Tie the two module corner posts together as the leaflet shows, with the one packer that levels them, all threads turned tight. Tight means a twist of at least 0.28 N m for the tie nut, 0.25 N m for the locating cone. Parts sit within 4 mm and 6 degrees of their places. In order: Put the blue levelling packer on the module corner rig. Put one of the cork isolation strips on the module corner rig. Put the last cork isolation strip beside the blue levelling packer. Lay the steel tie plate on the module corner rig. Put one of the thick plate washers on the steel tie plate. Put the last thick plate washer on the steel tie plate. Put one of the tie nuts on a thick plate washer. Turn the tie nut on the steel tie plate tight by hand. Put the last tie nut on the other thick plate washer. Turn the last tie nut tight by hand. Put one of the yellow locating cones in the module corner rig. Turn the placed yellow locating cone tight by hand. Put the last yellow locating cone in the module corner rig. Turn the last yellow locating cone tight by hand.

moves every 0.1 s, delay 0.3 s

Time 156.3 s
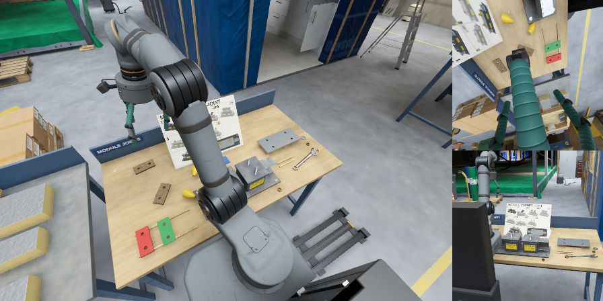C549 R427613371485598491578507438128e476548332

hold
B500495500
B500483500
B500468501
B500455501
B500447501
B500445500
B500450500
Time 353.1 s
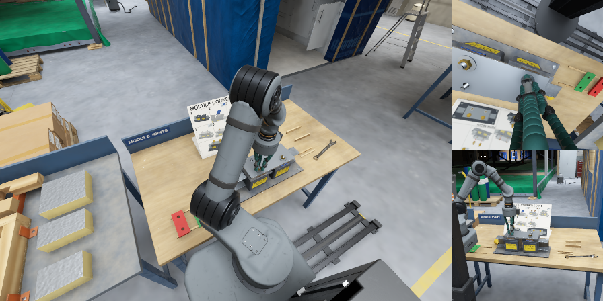C549 R536670373499600500491500400018e514554338

R500500500500553501500
R500500500500553501500
R500500500500552501500
R500500500500552500500
R500500500500549500500
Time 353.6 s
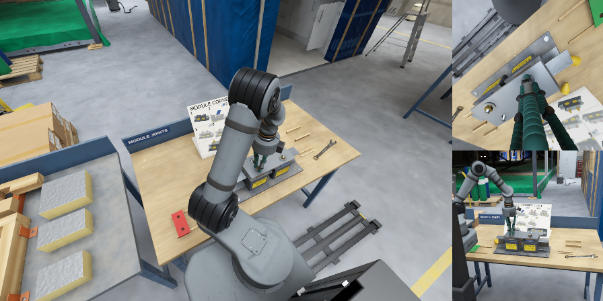C549 R536670373500600500411500454018e513554337

R500500500500530501500
R500500500500510501500
R500500500500502500500
hold
hold
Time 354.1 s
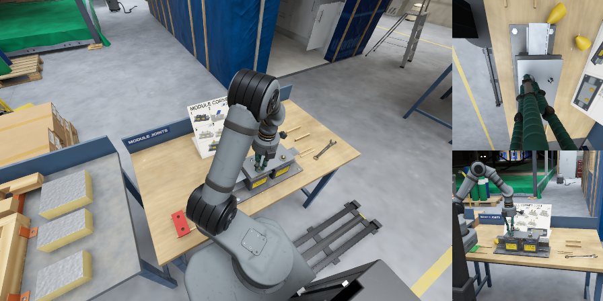C549 R536670373500600500407500536018e513555337

R500500500500477500510
R500500500500455500509
R500500500500447500500
R500500500500446500500
R500500500500447500500e499502499
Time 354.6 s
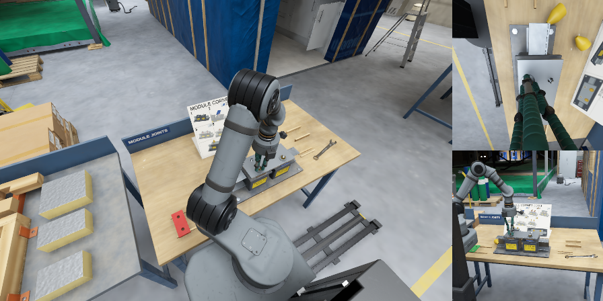C549 R536670373499600500403499525019e513555337

R500500500500447499500
R500500500501446499500
R500500500500447500500
R500500500500447500500
R500500500500447500500
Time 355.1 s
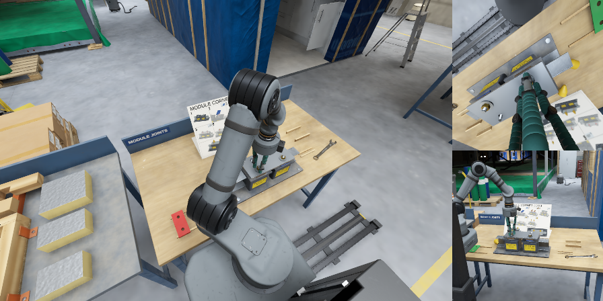C549 R536670373500600500435500424027e513555337

R500500500500447500500
R500500500500446500500
R500500500500447500500
R500500500500447500500
R500500500500447500500
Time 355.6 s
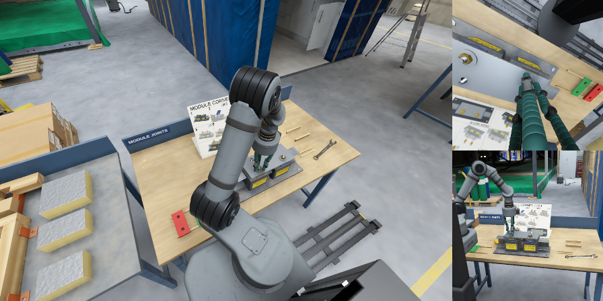C549 R536670373499600500530500405027e514554338

R500500500500447500500
R500500500500447500500
R501500500500446500500
R500500500500446500500
R500500500500447500500
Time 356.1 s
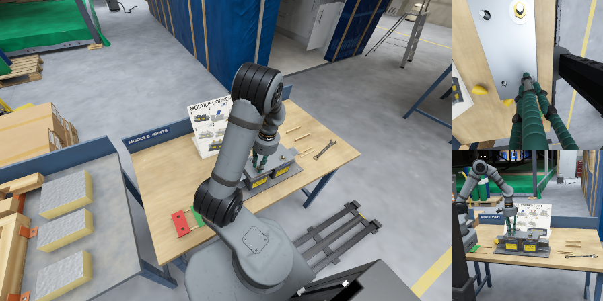C549 R536670373499600500594501465027e515553339

R500500500500447500500
R500500500500447500500
R500500500500447500500
R500500500500447500500
R500500500500447500500e500500500
